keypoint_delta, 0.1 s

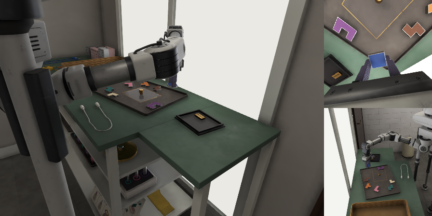R 60 318 945, 0 100 0, -19 0 98, 42. Base. Camera 403, 1 43 90, 100 -3 0

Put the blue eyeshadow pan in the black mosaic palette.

R510499458482500503517500493 B500500500
